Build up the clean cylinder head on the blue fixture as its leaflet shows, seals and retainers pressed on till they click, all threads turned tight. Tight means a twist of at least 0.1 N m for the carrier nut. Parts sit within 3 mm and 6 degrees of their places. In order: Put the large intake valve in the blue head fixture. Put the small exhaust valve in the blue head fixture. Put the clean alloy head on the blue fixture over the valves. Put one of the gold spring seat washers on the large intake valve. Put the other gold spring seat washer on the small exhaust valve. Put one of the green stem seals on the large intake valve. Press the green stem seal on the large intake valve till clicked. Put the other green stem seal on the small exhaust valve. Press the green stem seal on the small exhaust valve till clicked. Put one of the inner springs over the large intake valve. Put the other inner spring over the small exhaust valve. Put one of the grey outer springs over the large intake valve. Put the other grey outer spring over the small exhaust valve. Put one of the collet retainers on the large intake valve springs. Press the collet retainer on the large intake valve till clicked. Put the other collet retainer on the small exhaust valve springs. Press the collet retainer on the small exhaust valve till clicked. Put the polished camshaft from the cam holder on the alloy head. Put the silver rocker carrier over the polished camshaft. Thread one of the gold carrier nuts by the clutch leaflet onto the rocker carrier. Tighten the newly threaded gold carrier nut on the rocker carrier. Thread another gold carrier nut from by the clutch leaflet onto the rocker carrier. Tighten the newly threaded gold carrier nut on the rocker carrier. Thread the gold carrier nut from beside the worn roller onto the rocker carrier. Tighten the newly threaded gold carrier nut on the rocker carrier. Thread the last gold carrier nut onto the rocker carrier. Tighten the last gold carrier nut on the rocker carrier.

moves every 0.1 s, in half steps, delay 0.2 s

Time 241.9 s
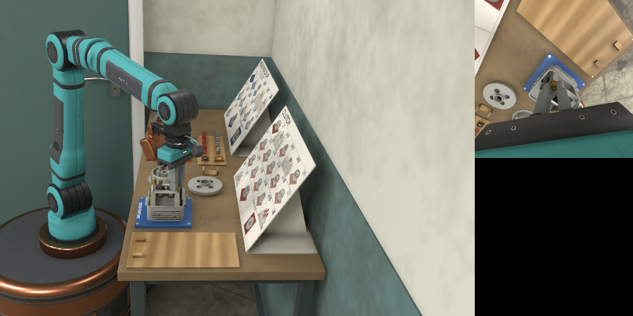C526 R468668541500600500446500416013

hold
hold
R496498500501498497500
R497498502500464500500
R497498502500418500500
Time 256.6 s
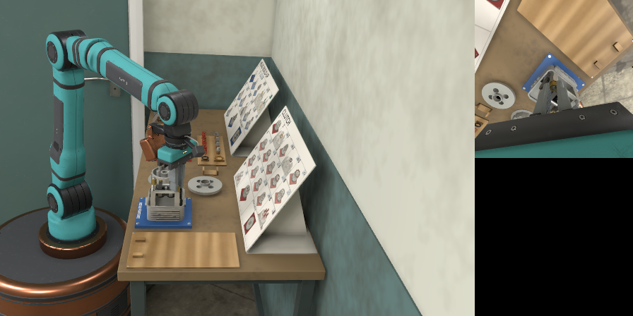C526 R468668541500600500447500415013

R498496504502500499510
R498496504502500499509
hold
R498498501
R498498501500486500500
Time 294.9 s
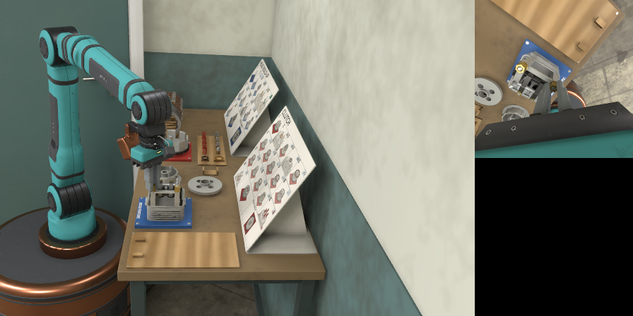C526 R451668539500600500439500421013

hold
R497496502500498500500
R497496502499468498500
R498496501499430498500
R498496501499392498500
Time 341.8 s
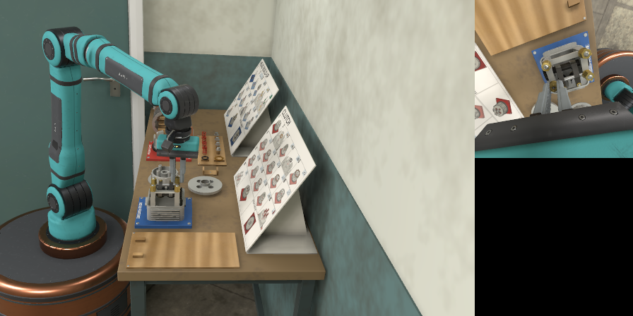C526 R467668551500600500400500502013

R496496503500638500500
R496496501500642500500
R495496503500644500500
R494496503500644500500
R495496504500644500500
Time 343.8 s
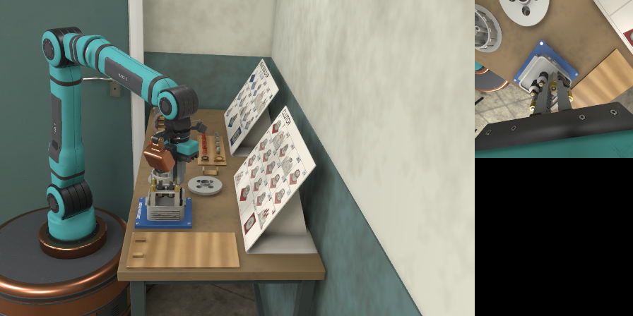C526 R467668550500600500573500432013

R499496506501644498500
R500496506501644498500
R499496506500636498500
R500496504502598498500
R499496504502554499500
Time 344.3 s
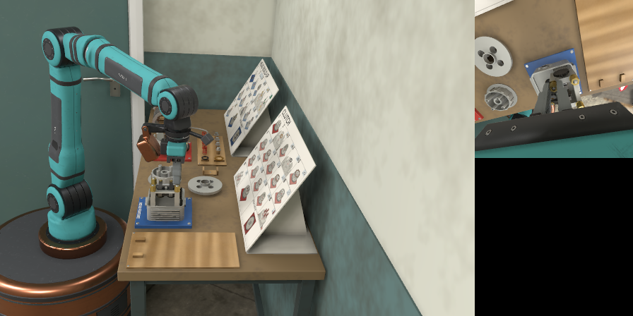C526 R467668551500600499482499402013

hold
hold
hold
hold
R498498501500500500500
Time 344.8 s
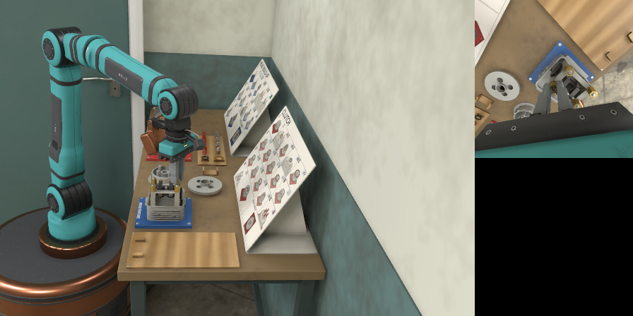C526 R467668551500600500451499413013

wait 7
R498498501500500500510
R498498501500500500509
hold
R497496502
R497496502499490498500
R498496504501450497500
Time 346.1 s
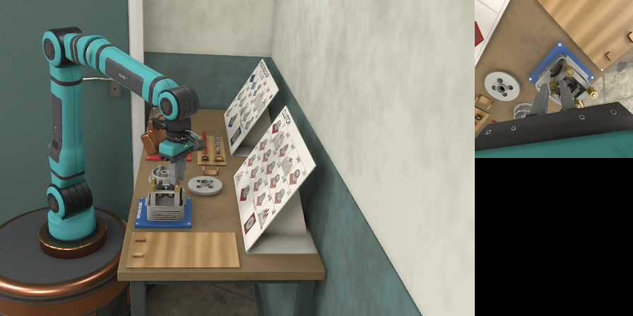C526 R467668551499600500451500413022

R500496504501406497500
R500496504500372500500
R499496503500358500500
R498498502500354500500
R498498502500352500500
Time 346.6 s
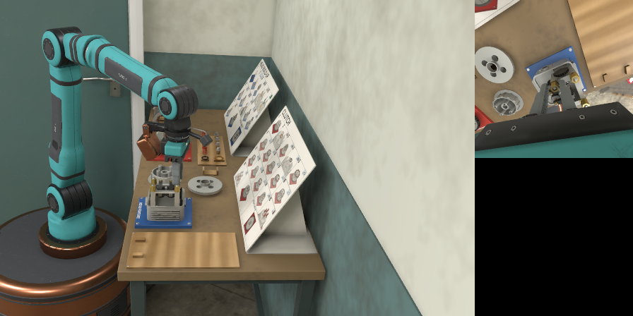C526 R467668551500600500509500400022

R498498501500352500500
R497496501498352499500
R496496502498352499500
R497496502499352498500
R496496502500352500500
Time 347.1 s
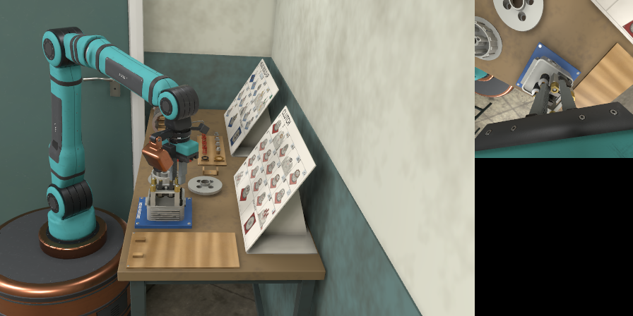C526 R467668551500600500590500457022

R498498500500354500500
R498498500500354500500
R498498502500354500500
R497496503501352498500
R496496502501352498500
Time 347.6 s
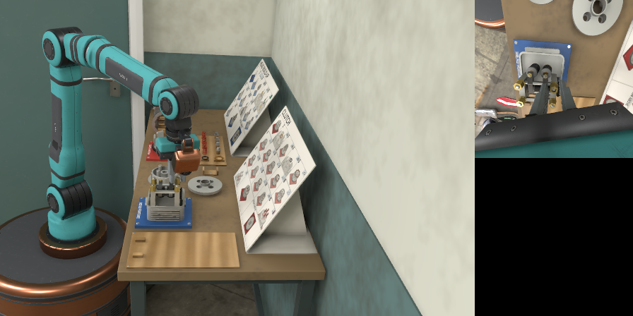C526 R467668551499600500583501556022

R499496501501352499500
R498498501500352500500
R498498501500352500500
R498498500500354500500
R498496502500354500500
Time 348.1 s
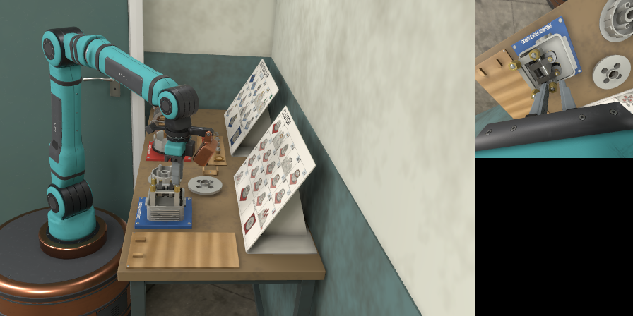C526 R467668551500600500493500600022

R498496501500354500500
R497496501500352500500
R497496500500352500500
R498498501500358500500
R498498501500394500500
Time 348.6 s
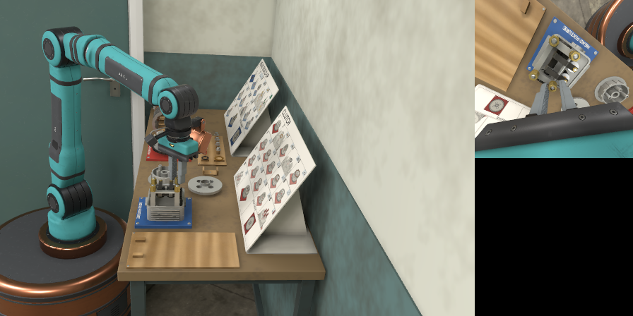C526 R467668551500600499410500545022

hold
hold
R498498502500494500500
hold
hold
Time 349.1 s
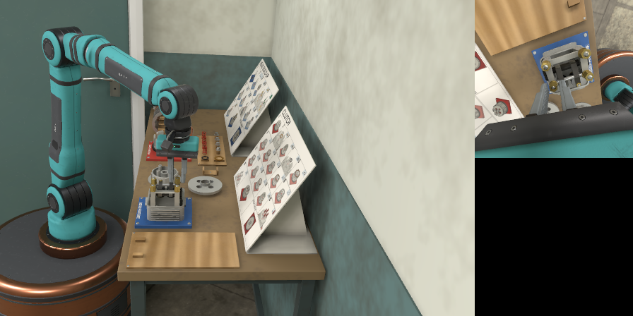C526 R467668551500600499400500499022

hold
R496496502500500500478
hold
hold
hold
R496496502500522500500
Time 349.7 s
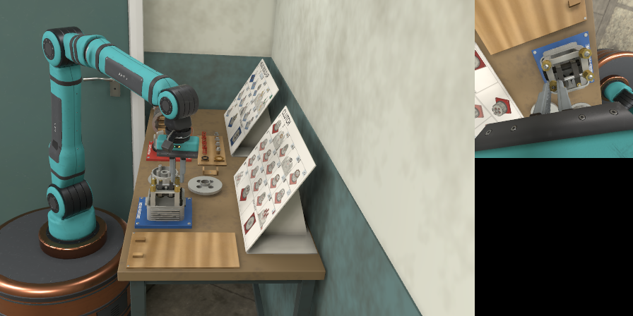C526 R467668551500600500400500499013

R496496502500564500500
R496496502500604500500
R496496500500630500500
R494496502500640500500
R495496503500644500500
R494496502500646500500
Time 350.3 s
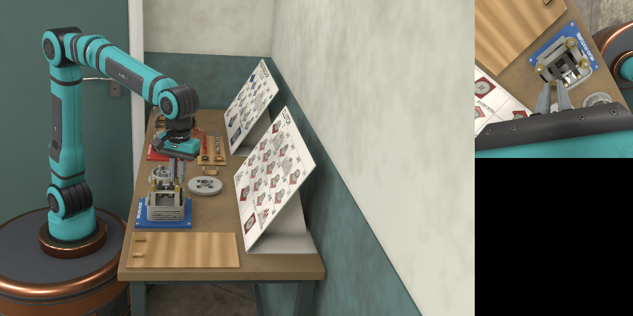C526 R467668551500600500414500551013

R493496502500646500500
R494496503500644500500
R492496504500644500500
R491496505500644500500
R492496507500644500500
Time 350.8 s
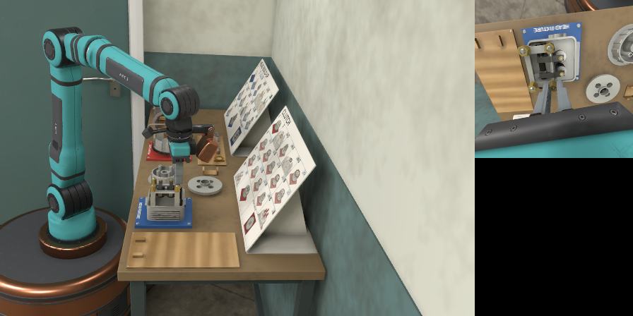C526 R468668551500600500498500600013

R491496507500644500500
R492496506501644502500
R493496508501644502500
R494496508502644501500
R494496508502644501500
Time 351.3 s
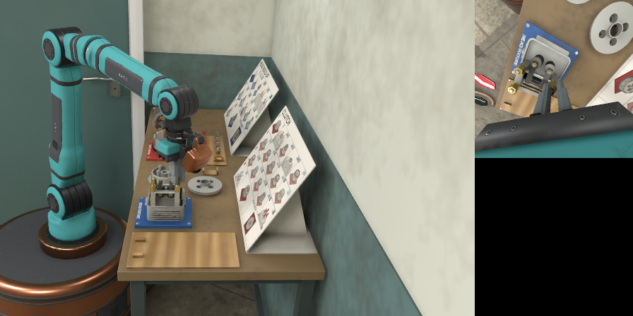C526 R467668550501600499583500555013

R495496509502646501500
R495496510502646500500
R495496509502644500500
R497496509502644499500
R498496508502644499500
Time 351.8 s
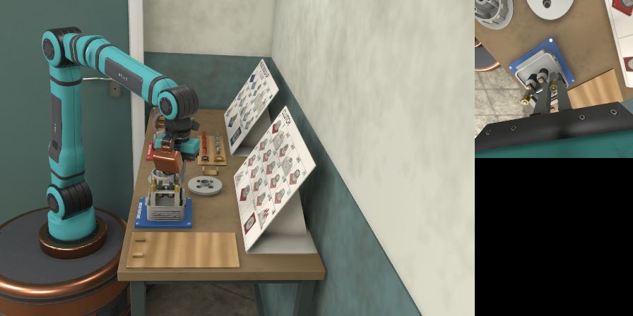C526 R467668550500600499591500459013

R499496508501644499500
R500496507502644497500
R499496506502644496500
R501496506500644498500
R500496506502624498500
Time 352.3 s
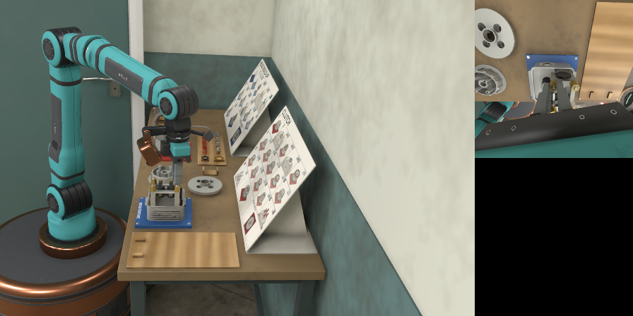C526 R467668550499600499514499401013

R501496506502582498500
R499496504
hold
hold
hold
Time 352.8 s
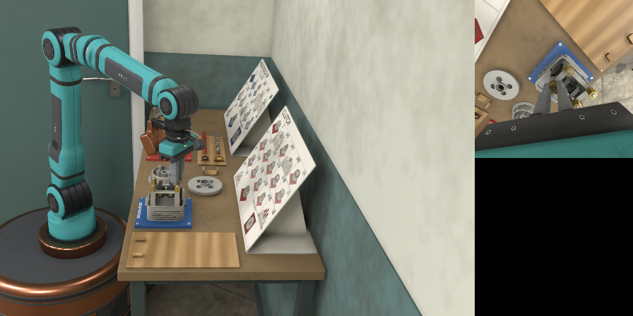C526 R467668551500600500451499413013

R498498501500500500500
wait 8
R498498501500500500510
R498498501500500500509
hold
hold
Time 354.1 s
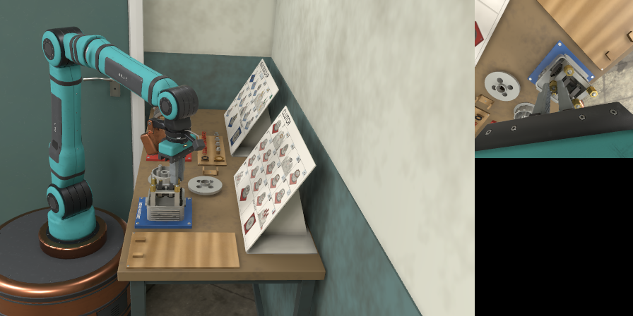C526 R467669551500600500450500413022

R497496502499476498500
R498496504501432497500
R498496505502390499500
R500496504500364500500
R499496502500354500500
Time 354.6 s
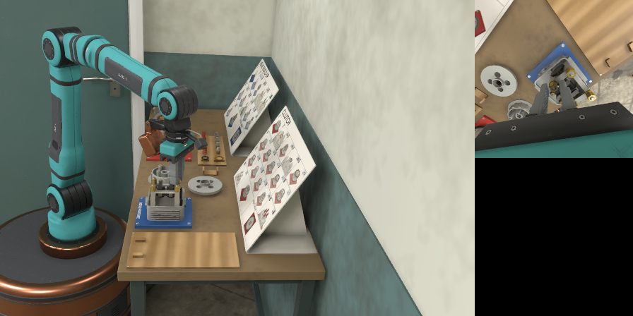C526 R467668551500600500477500403022

R498496502500352500500
R498496502500352500500
R497498501500354500500
R497498501498354499500
R496496501499354499500
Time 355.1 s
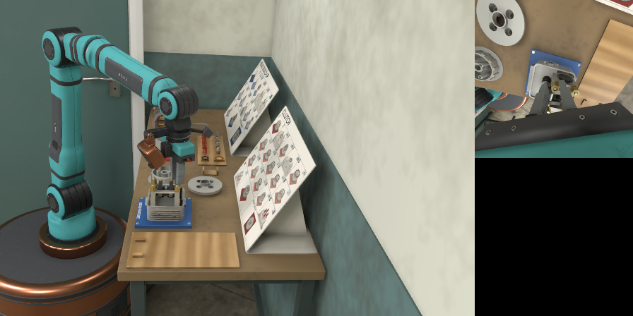C526 R467668551500600501571501430022

R497496502499352498500
R499496503500352500500
R498498502500352500500
R498498502500352500500
R498498501501354498500
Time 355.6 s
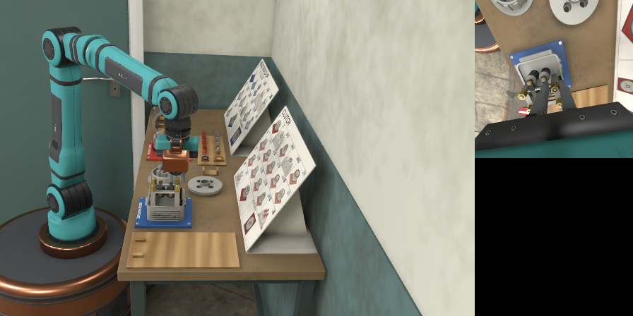C526 R467668551499600500597501526022

R497496501501354498500
R497496500500354500500
R497496500500352500500
R496498502500352500500
R498498501500352500500
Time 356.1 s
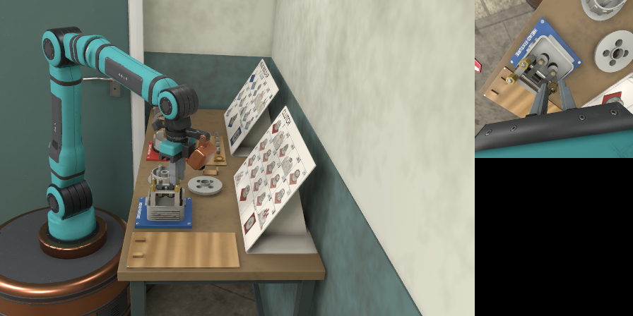C526 R467668551500600500527500596022

R498498502500352500500
R498496502500354500500
R497496501500354500500
R497496501500354500500
R497498500501352501500
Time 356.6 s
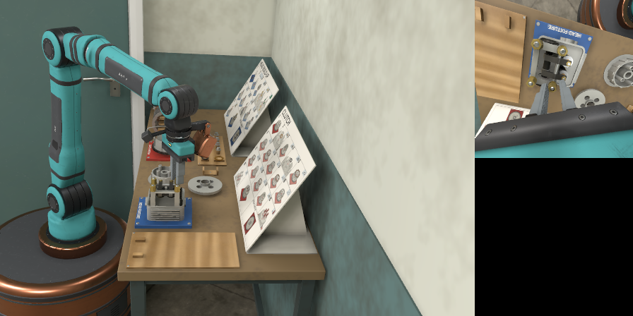C526 R467668551500600499431500572022

R498498501501370502500
R498498501500412500500
R498498502500456500500
hold
hold
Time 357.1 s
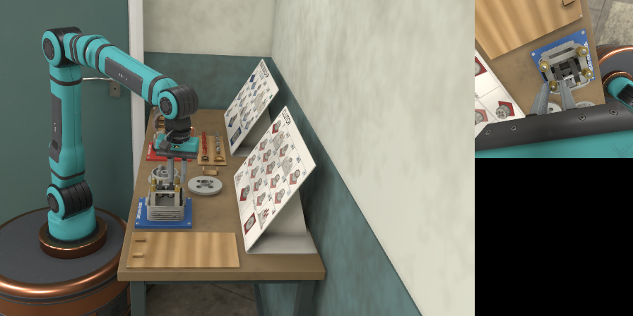C526 R467668551500600500400500501022

hold
R498496500500500500478
hold
hold
hold
